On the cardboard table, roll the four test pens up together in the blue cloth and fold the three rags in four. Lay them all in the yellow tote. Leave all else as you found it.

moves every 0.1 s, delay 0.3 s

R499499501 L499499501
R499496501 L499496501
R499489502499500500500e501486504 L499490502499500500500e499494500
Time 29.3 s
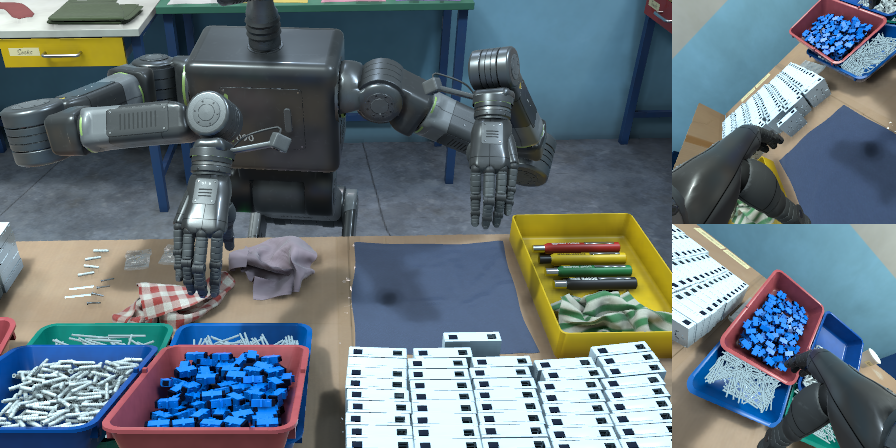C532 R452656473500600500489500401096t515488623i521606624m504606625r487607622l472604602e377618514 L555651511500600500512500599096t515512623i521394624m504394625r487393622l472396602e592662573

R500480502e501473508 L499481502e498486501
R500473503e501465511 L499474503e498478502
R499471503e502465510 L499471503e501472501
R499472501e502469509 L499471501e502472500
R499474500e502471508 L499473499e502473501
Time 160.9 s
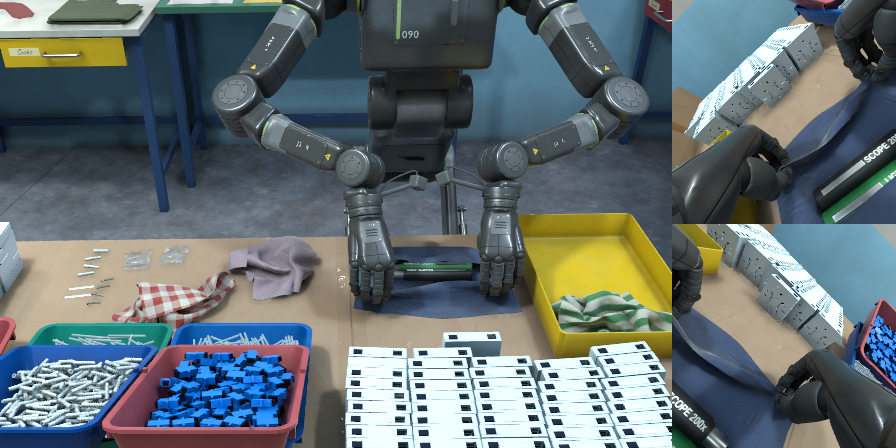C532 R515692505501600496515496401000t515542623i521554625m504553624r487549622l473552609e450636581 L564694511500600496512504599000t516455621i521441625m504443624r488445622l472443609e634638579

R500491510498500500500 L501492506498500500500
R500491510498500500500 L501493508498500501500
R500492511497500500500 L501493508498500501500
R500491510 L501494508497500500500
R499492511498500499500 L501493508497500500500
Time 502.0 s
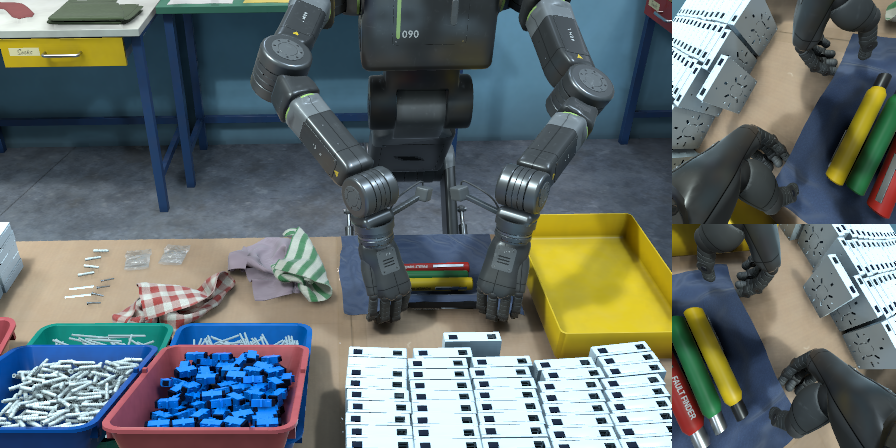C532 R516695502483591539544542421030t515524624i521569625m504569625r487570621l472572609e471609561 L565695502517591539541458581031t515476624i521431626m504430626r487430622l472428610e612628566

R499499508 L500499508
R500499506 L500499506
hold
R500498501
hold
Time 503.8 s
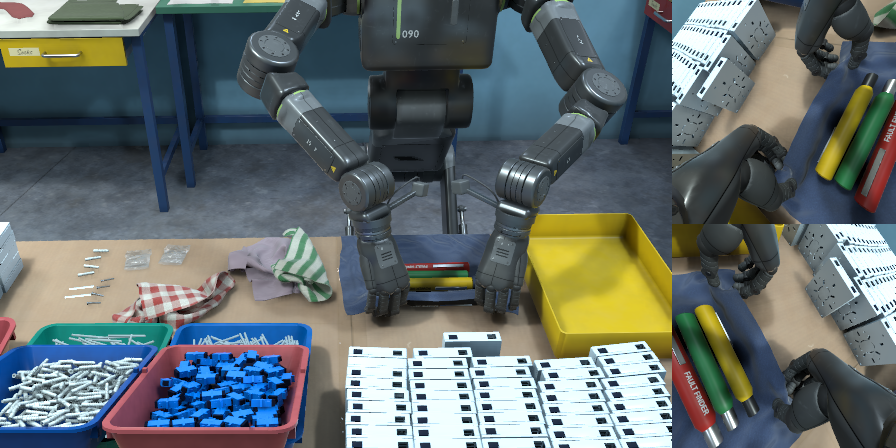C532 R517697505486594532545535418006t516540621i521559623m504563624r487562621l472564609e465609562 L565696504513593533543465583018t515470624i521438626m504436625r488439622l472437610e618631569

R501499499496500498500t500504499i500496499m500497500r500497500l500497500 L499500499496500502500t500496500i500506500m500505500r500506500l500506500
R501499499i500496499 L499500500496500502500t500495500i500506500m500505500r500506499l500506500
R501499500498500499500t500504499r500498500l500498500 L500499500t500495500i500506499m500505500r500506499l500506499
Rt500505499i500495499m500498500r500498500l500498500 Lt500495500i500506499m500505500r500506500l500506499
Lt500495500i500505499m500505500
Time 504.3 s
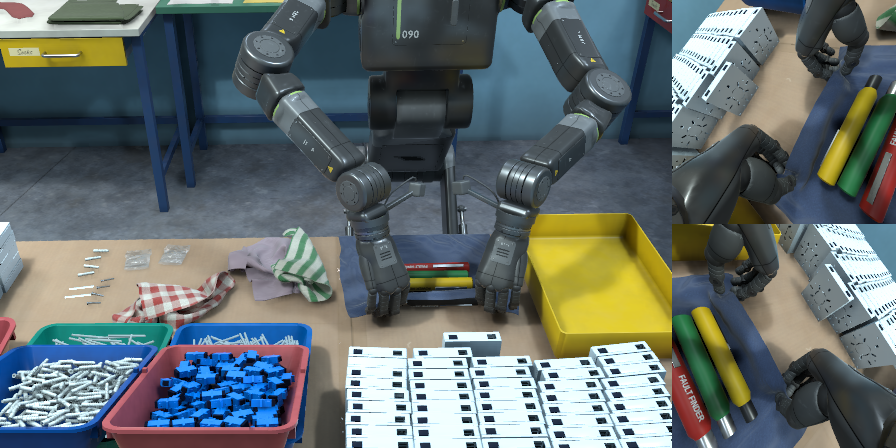C532 R517697504489596527546529416000t516544620i521557624m504559624r487558622l472560609e463609563 L564697503510596527544471585005t515464624i521446626m504443625r488446622l472444610e621631569

Rt501506498i500494498r500498500l500498500 Lt500493500m500505500
Rt501507497i499493498m500498499r500498500l500498500 Lt500492499m500505500
Lt500493497m500501499
Lt501485495i499509497m500504498
Ri500493498 Lt502478492i498512495m501506497
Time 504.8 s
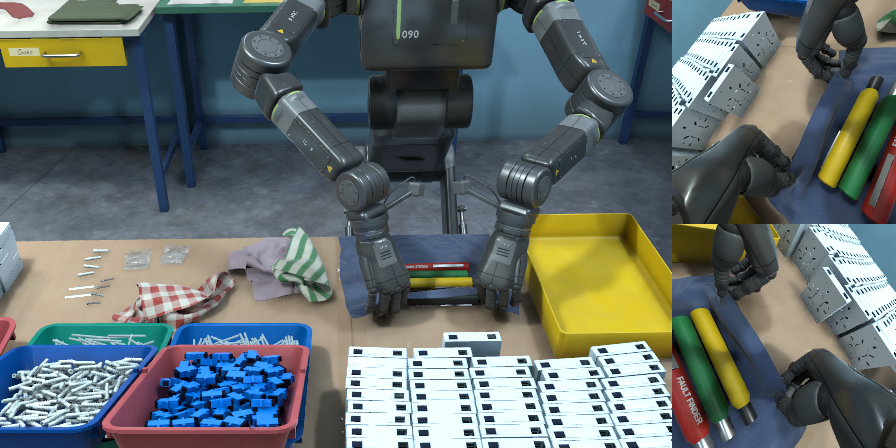C532 R517697503490596526546528416000t516544621i521557624m504557624r487555622l472557609e463609563 L564697503509596526544472585000t515461626i521450626m504450626r488453622l472451609e621631570

Rm500499500r500499500l500499500 Lt503477492i498512495
hold
Rt501508497
Ri500493498m500499500
R500498502 L500497501
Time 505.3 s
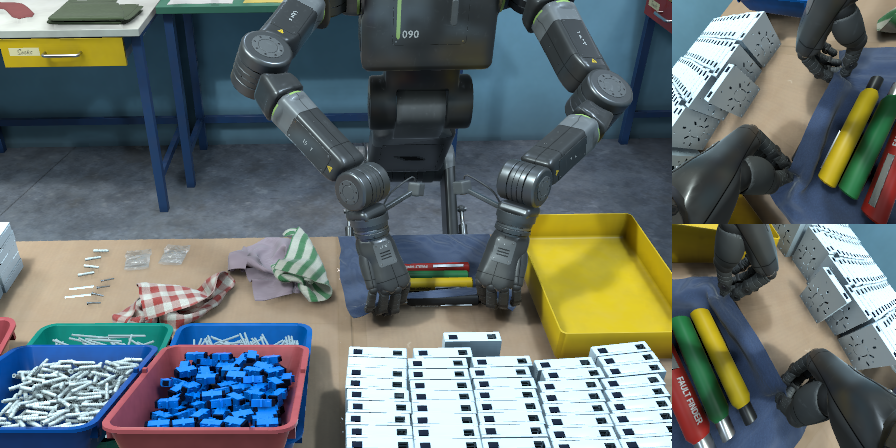C532 R517697503490596526546528416000t516544621i521557625m504555623r487553621l472555609e463609563 L564697503509596526544472585000t514457625i521449626m504453625r488453622l472451609e621631570

R500495503499501499500 L500494503499499501500
R500492504498502499500t501508497i499492497m500498499r500499500l500499500 L501490504497497501500
R500489504497503499500t501507498i499493498m500499500 L501489505497497501500
R500489505496503498500t501506498 L501490505496497502500
R499491506494504497500e489490503 L501491506495496502500
R498493508494504497500t501508497i499492497m501498499r500499500l500499500 L501491508493496503500
R499492509493504497500 L500491509493496503500
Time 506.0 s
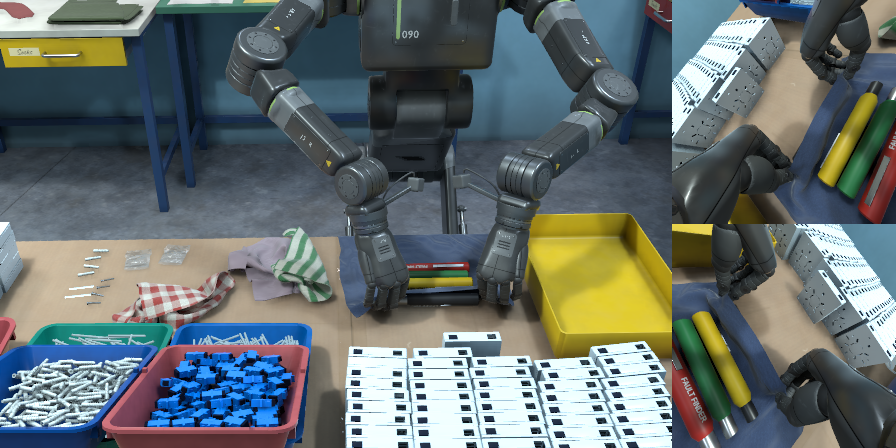C532 R517694504492597523544525414000t515544622i521556625m504555624r487552622l472554609e459606564 L564693504507597523542476588000t514457625i521449626m504453625r488453622l472451609e625631571

R499493509493505497500 L501492510493495503500
R499494509493505496500t501509497 L501492509492495503500
R499495509492504496500 L501494510492496503500
R499495510491504496500m500497499 L501495510491496503500
R499496511490504496500i500491496e485510510 L501496511490496503500
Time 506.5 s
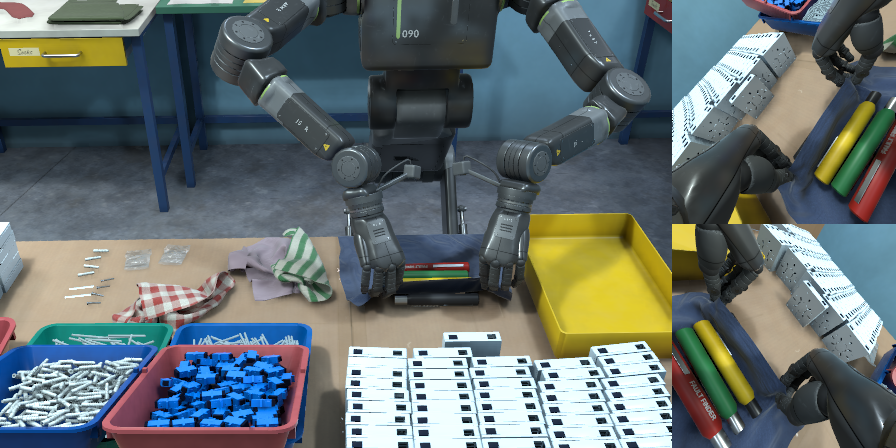C532 R517691508498599512538512408000t515544622i521556625m505555624r487551621l472553609e452603567 L564690507501599512536489593000t514457625i521449626m504453625r488453622l472451609e634633576

R499497510490504496500t501509496 L501497511490496503500
R499497510490504497500i500491497 L501498512490496503500
R499497510490504497500 L500498512490496503500e510509513
R499498510490504497500 L500498511490496503500
R499500510490504497500 L500500511489496503500
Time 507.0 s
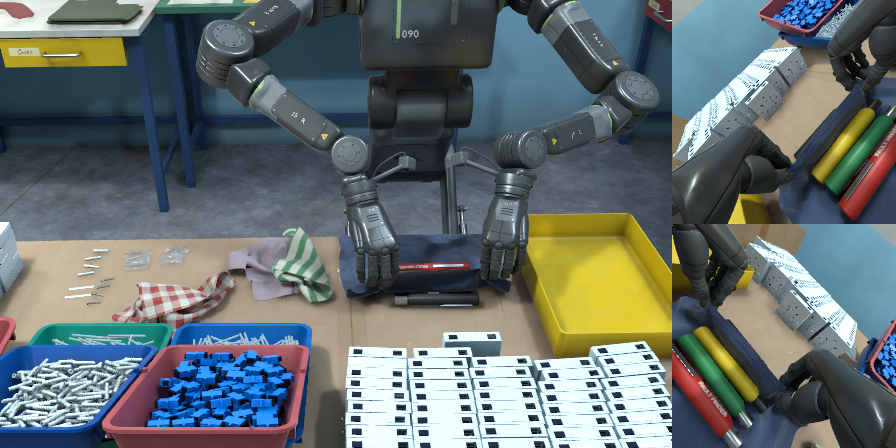C532 R517689512505600495531494405000t515545622i521556625m504555624r487551621l472553609e444609573 L564688512495600495529506595000t514457625i521449626m504453625r488453622l472451609e640638582

R498500509489503497500 L501501511489496502500
R499500510489503497500 L501502511490496502500
R499501510489503497500 L500502511490497502500
R499502510490503497500 L500503511489497502500
R499502509490503497500e497515510 L500503510489497502500
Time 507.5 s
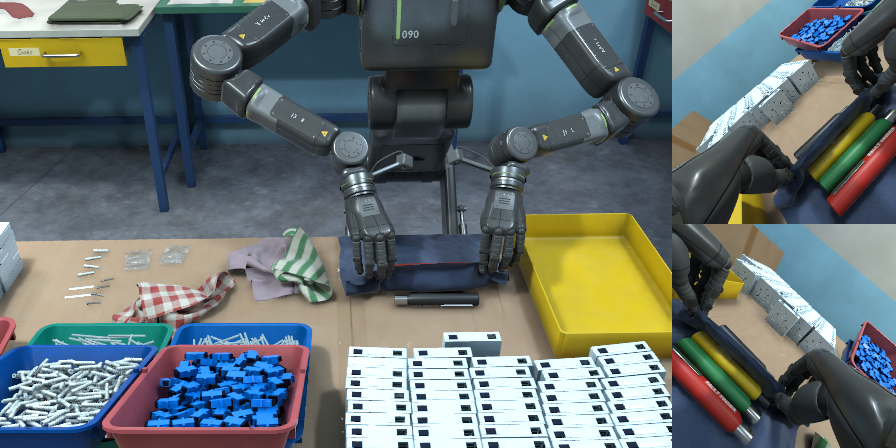C532 R516689516510596475524473407000t515544622i522556625m504555624r487551621l472553609e438618580 L564688517491596474521527594000t514457625i521448626m504453625r488453622l472451609e643645590

R500502508489502497500 L501505509489498502500
R500503509489502498500 L501505509489498502500
R500504509489502498500 L501505509489498502500
R500503508490502498500 L500504508490498502500
L500502505
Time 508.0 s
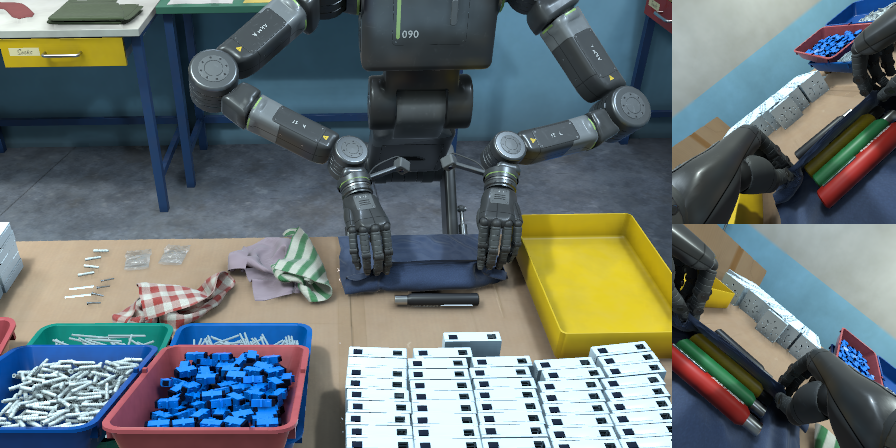C532 R516690519512590458518457412000t515544622i522556625m504555624r487551621l472553609e437627586 L564690521489590458516543589000t514457625i521448626m504453625r488453622l472451609e644652600

L500500502
hold
hold
R500499503499500500500 L500500502499500500500
R500499505498500499500 L500500505498500500500
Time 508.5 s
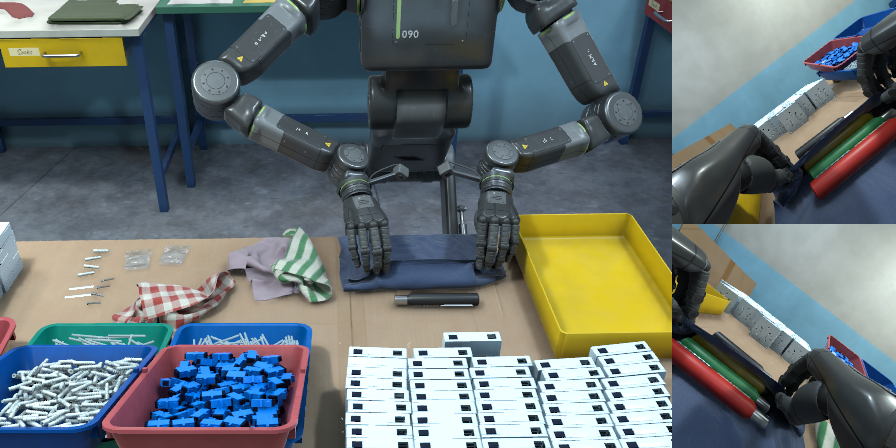C532 R516691521513585449515447416000t515544622i522556625m504555624r487551621l472553609e437631589 L564691523488585448513553584000t514457625i521448626m504453625r488453622l472451609e643656604

R500500506497500499500 L500500506497500500500
R500500506497499499500 L501500506497500500500
R500500506497499499500 L501500506497500500500
R500500506 L500500505497500501500
R500500506498500500500 L500501505e502500503
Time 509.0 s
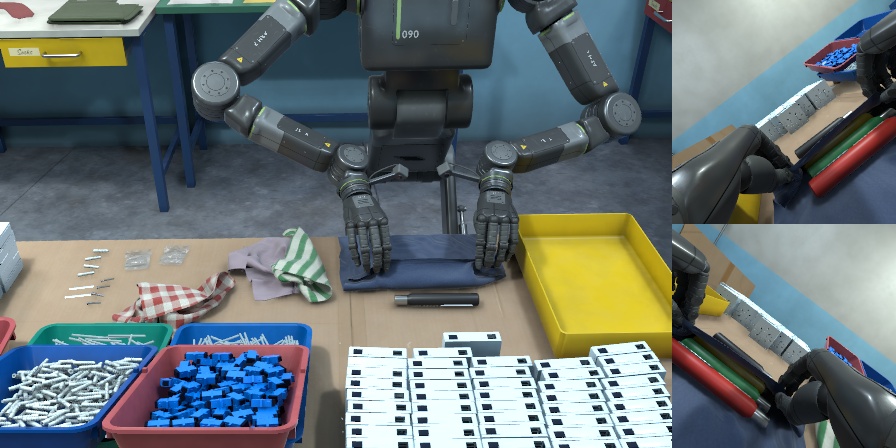C532 R516691523514583446515445418000t515544622i522556625m504555624r487551621l472553609e437632590 L564691524488583446513555582000t514457625i521448626m504453625r488453622l472451609e643657606

R500499506497500500500 L500501505498500500500
R500500506497500499500 L501500505497500500500
R500500506497500499500 L500501506
R500500506 L500500506498500501500
R500499505498500500500 L500500505497500500500
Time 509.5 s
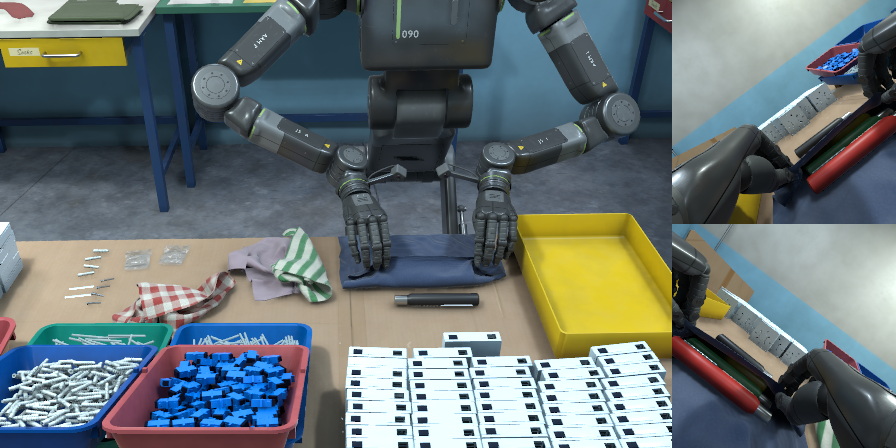C532 R516691525515581443515441421000t515544622i522556625m504555624r487551621l472553609e436634592 L564692527487581442513559580000t514457625i521448626m504453625r488453622l472451609e644658608

R500499503 L501501504
hold
hold
L500499500
hold
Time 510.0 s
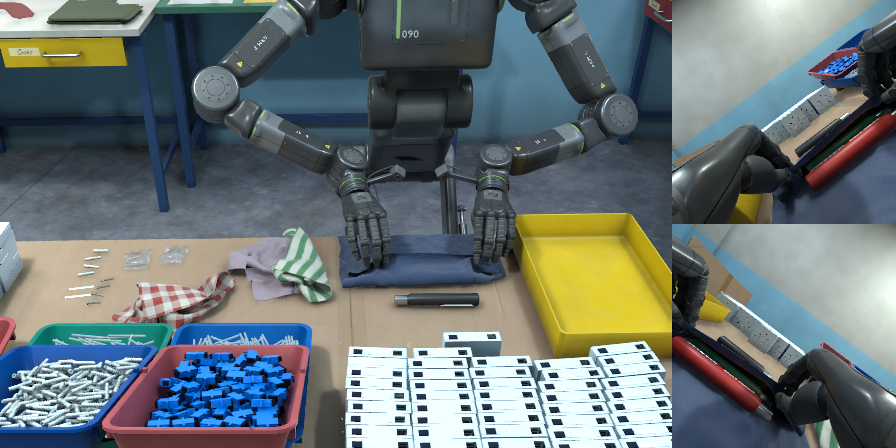C532 R516691527515579440515438423000t515544622i522556625m504555624r487551621l472553609e436635593 L564692529487579439513562578000t514457625i521448626m504453625r488453622l472451609e644659611

hold
hold
hold
hold
R501499498t501508497i499493497 L500498499t503482493i499512495m500503498r500499500l500499501
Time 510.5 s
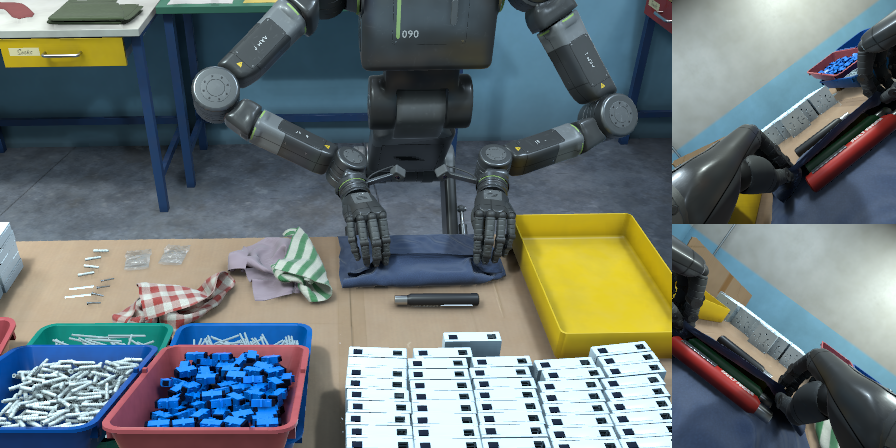C532 R516691527515579440515438423000t515544622i522556625m504555624r487551621l472553609e436635593 L564692529487579440513562578000t514457625i521448626m504453625r488453622l472451609e644659611

R501498497t500501499i499497498m500501500r500504500l500504500e501497496 Lt502489496i500508497m500500499r500497500l500498501
R501497497t500490502i499505500m500506501r500509500l500509500 L500498498t501503499i500497499m500491501r500491500l500493500
R501496497i500503500m500504501r500508500 L501498498t501502499i500500499m500495500r500495500l500495500
R501496497t500485502i500509501m500509501r500510500l500510500 L500497498t501508500i499494499m500491501r500492500l500491500
R501496498t500489501i500508500m500507500r500508500l500508500 L500498499t501514499i499488499m500489500r500491499l500491500
R501498499i500506500r500506500 Lt501517499i499483498m500487500l500487500
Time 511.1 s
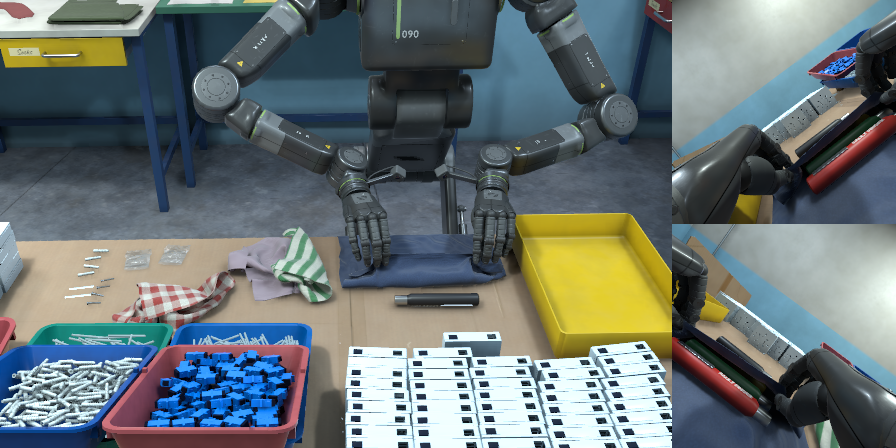C532 R517691526515579440515438423006t515538623i521559625m504559625r487558621l472561609e436634592 L564692528487579439513562578000t514458624i521446626m504448625r488447622l472446609e644659610

Rt500498500 Lt500510500i500490500r500491500l500492500
L500499500t500503501i501497501l500495500
Li501502501
Ll500499500
Lr500499500
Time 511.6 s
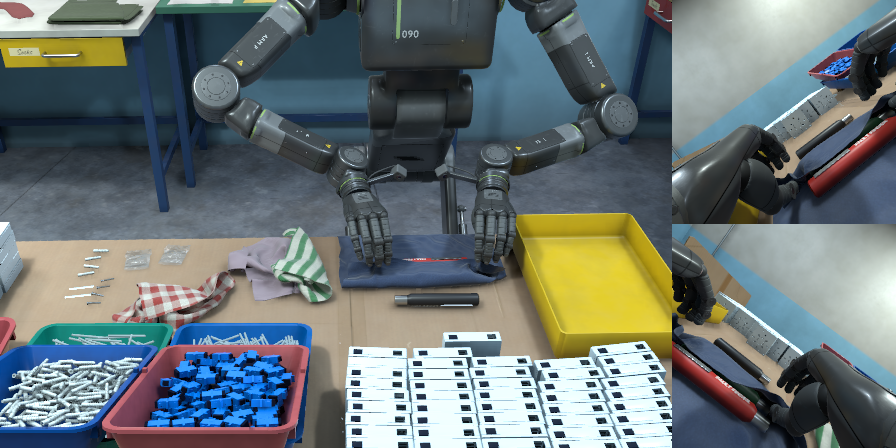C532 R517690525515579440515438423024t515527624i521566625m504566625r487567621l472568609e436634592 L564691528487579440513562578027t515474624i521432625m504434625r488435621l472432609e644658610

hold
R500499501 L501499501
R499499505 L502499505
R497498508 L502499509
R496498511 L502500511
R496498511 L502499512500501501500
R497499511 L503500512
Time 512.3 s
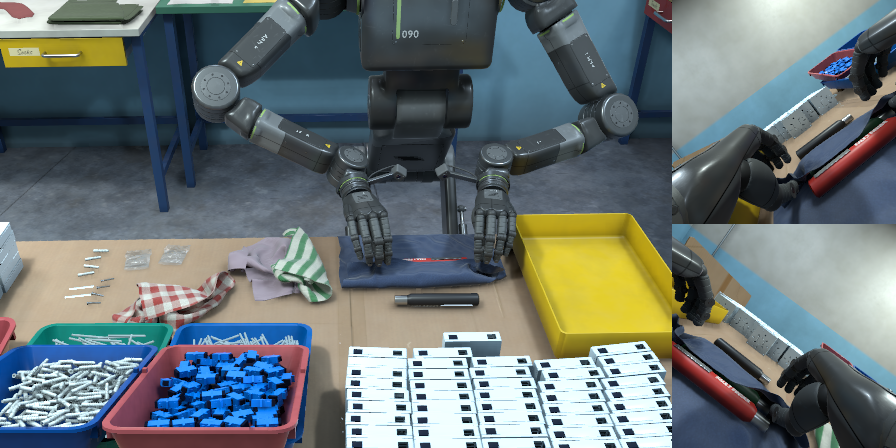C532 R516690527515579440515438423024t515528624i521566625m504566625r487567621l472568609e436634593 L564691529487579440513562578025t515473625i521434625m504434625r488433621l472431609e645658611

R496499510t500499500i500501500m500501500r500501500l501501500 L503499511t500501499i500499500m500499500r500499500l500499500
R496497510 L503497510501500500500
R496495510501501500500r500501500 L503495510t500501500e506496501
R496493510502501500500l500501500 L503493509502500500500
R495492510502500500500t500497500i500502500m500503500r500502500l500503500e493491502 L503492508502500500500t500503500i500497500m500497500r500497500l500496500
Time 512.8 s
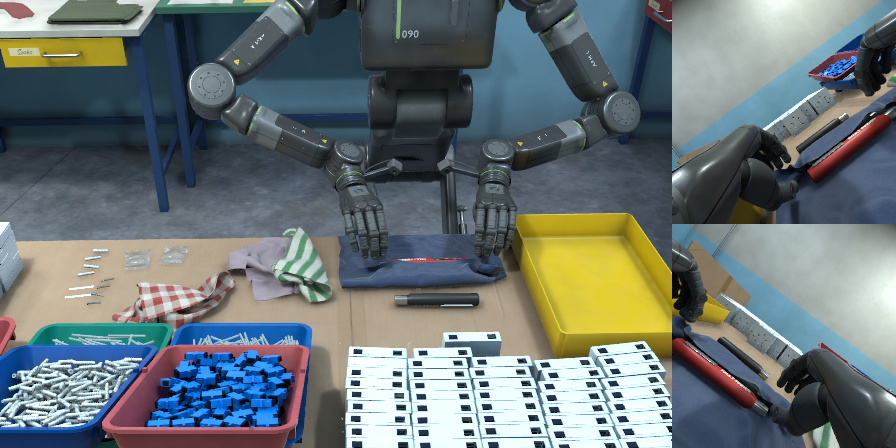C532 R514689532515579440515438423025t515527624i521567625m504567625r487567621l473569609e433634596 L566691535486579440513562578026t515473624i521433625m504433625r487432621l472431609e647658615

R494489509503500500500 L502489505503500500500
R492487507505500500500t500498500m500502500r500502500 L500487503505499500500t500502500
R489483504507500501500 L498483497507499500500
R486479501509501501500 L495480493509499500500
R484476500510501501500 L493478491511500500500
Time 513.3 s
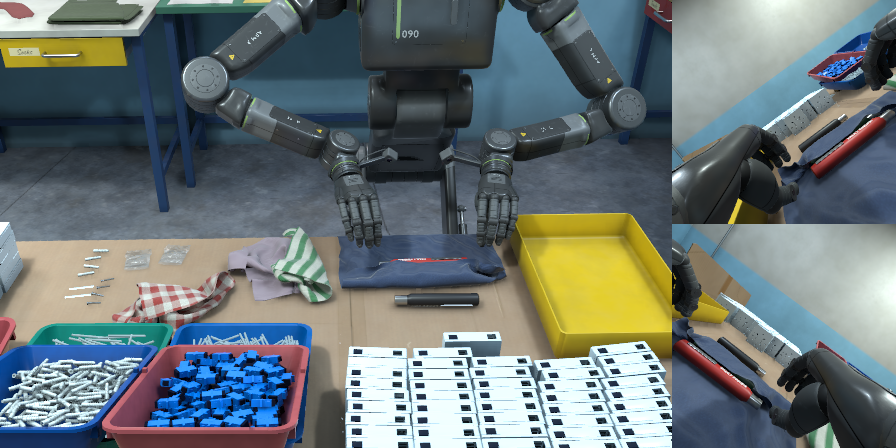C532 R512686537515581443514441420030t515524624i521569625m504569625r487569621l473572609e429629598 L567687538486581443513558580031t515476624i521430625m504430625r487430622l472427609e650656614

R484476500511501500500 L493479490511500500500
R484477500512501500500 L493482488510499500500
R485479500512500500500 L492486484510499500500
R484479498512500500500 L491491480509499500500e487491473
R485481498513501500500 L491495477508499500500
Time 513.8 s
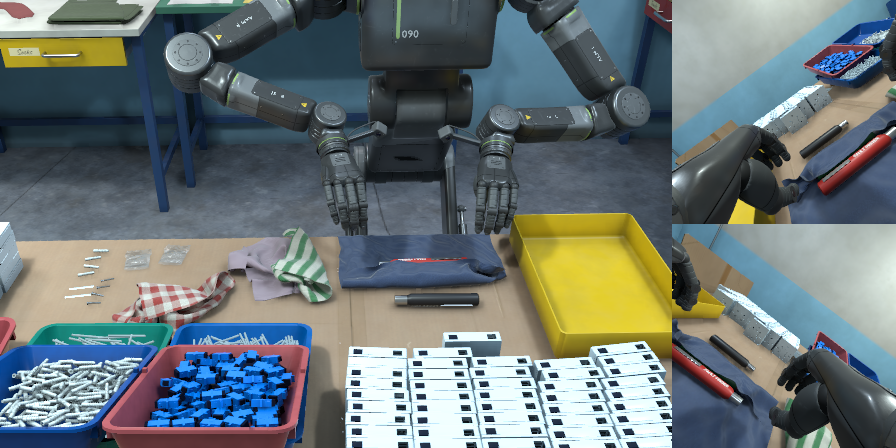C532 R503674539513590460513458410030t515524624i521569625m504569625r487570622l473572609e421617602 L563677534487590459512543590032t515477624i521430625m504430625r487429622l472427609e647653603

R485481497514501500500 L491497475508499501500
R485482498514501499500 L491497474509499501500
R485482498513501499500 L492497474508499501500
R486483499512501499500 L492496477507500500500
R492488500508500499500e498487503 L495498486505500500500
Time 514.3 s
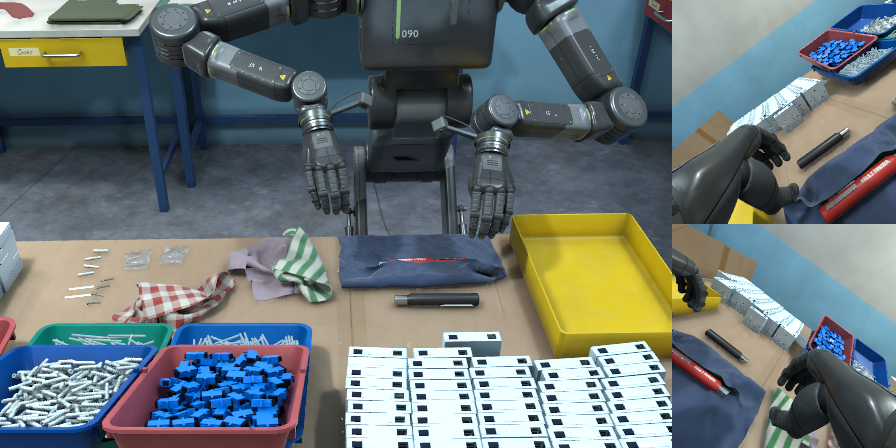C532 R495665538514597481512479403030t515524624i521569625m504569625r487570622l473572609e416605606 L558675523488596474510528596032t515477624i521430625m504430625r487429622l472427609e638649591

R497495500504500500500
R501499501 L501499500
hold
hold
hold
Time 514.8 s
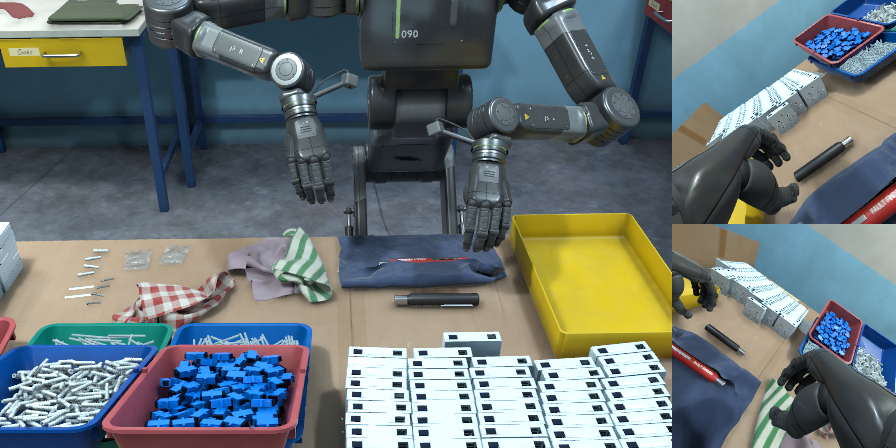C532 R491661538515599493512491401030t515524624i521569625m504569625r487570622l473572609e415599608 L555674517488597481510520597032t515477624i521430625m504430625r487429622l472427609e634647585

hold
R501499501
R502499501
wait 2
L501499501
hold
